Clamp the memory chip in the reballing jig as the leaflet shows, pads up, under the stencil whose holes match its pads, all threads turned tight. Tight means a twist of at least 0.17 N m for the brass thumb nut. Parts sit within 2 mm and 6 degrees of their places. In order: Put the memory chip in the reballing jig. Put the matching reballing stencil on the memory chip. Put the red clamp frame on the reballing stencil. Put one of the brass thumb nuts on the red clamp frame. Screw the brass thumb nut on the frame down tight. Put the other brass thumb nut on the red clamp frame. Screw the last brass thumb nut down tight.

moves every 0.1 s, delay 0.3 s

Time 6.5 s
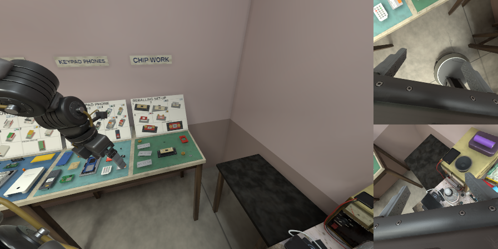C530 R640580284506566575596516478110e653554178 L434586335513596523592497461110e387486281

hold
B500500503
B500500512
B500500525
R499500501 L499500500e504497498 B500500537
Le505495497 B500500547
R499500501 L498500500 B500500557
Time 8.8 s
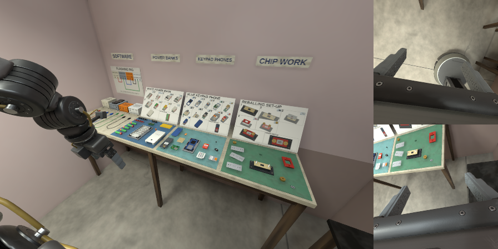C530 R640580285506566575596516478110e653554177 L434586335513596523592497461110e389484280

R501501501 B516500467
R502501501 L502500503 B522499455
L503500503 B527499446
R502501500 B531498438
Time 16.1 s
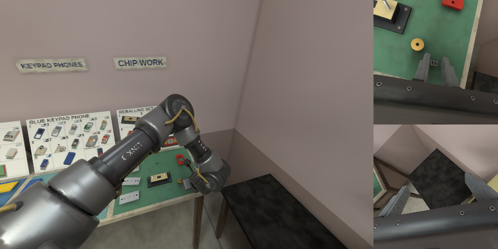C530 R640580284506566575596516478110e653554178 L504647361477579557593500537023e491544339

hold
L500502500499500500497
L500502500499500500496
hold
L499502500500500500500
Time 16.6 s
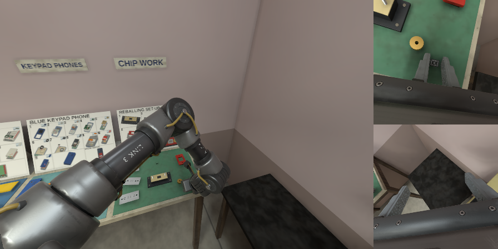C530 R640580284506566575596516478110e653554178 L504650361477579558593500537023e491546339

L499502500500500500497
hold
hold
hold
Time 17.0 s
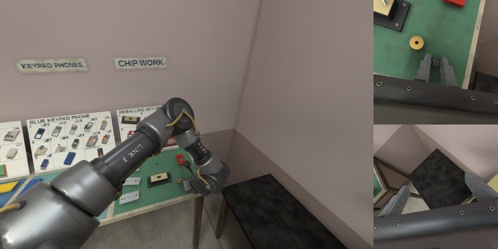C530 R640580284506566575596516478110e653554178 L504650361477579557593500537018e491546339

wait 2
L500500500497500499500
L500498500495500498500
L500494500495500498500
L500492500496500498500
hold
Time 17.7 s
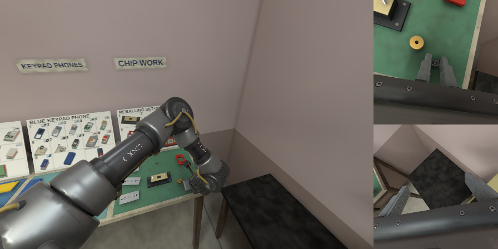C530 R640580284506566575596516478110e653554178 L503650361478580556593500537018e490545340

hold
L500500500499500500500
L500500500
hold
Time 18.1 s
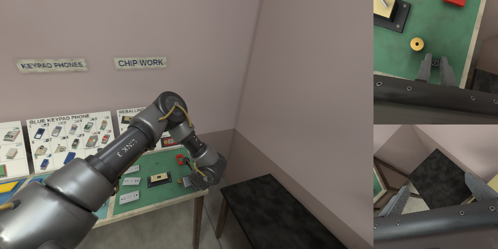C530 R640580284506566575596516478110e653554178 L504648361479583552593500537018e486542341

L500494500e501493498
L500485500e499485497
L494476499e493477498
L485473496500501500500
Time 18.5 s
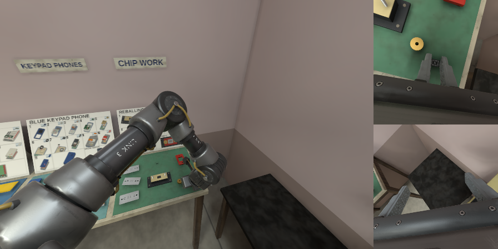C530 R640580284506566575596516478110e653554178 L504648361479583551593500537018e485542341

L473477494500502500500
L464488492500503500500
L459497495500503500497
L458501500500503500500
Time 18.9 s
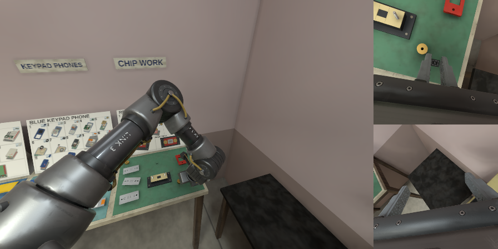C530 R640581284506566575596516478110e653554178 L500639360480583552593500536017e482534341

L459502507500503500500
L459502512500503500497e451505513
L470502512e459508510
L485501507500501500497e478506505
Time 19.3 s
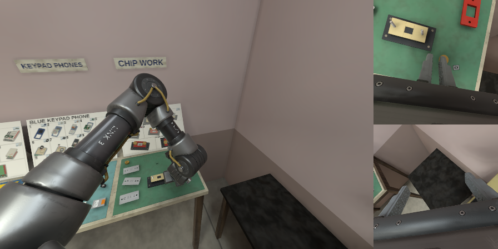C530 R640580284506566575596516478110e653554178 L484637359483583553595500532014e471530344

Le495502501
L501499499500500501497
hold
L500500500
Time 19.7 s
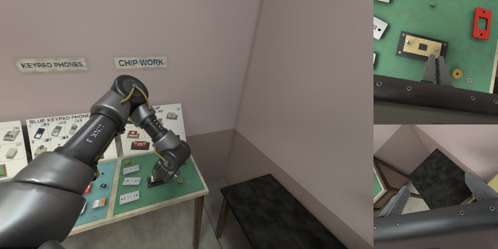C530 R640580284506566575596516478110e654554178 L475638363484583553596500529005e456532348

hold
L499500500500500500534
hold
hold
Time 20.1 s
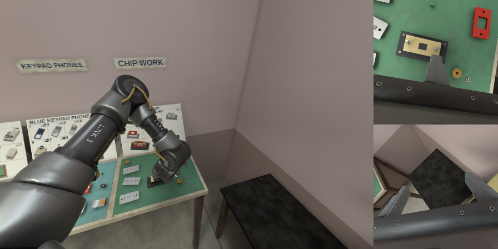C530 R640580284506566575596516478110e653554178 L474637363483583553596500530000e456532348

L500499500
hold
hold
hold
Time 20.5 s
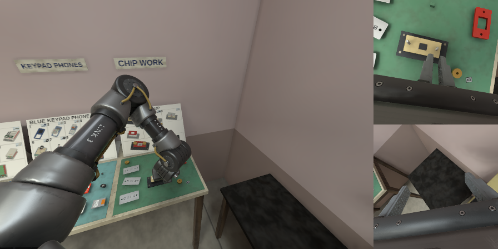C530 R640580284506566575596516478110e653554178 L474637363483583553596501530012e456532348

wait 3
L501497500492499497503
L506494501485498495500e457499502
L524493503489493497500e491502501
L541495504500487502500e550502495
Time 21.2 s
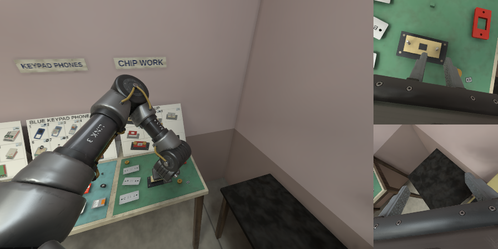C530 R640580284506566575596516478110e653554178 L474637363483583553596500530034e456532348

L555498504509484505503e589504486
L557502502514484507503e596509477
L545513500513488505500e579519477
L528523501510492503500
